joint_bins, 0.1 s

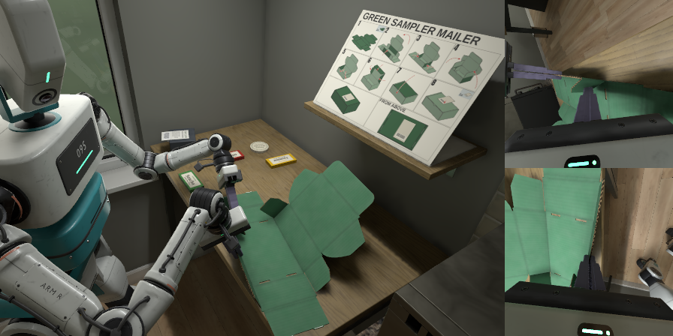R joints 61 26 -64 102 59 -85 -43, 503 -32 57, 25 28 -93, -91 -27 -33, 3. L joints 23 21 -9 100 65 -89 41, 504 108 46, 22 -71 -67, -20 64 -74, 0. Torso joints 382. Base. Camera 506 -677 775, 4 83 -56, 100 -4 2

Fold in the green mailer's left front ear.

128 128 128 128 128 128 128 0 126 127 126 130 126 129 129 0 128 128 128 128
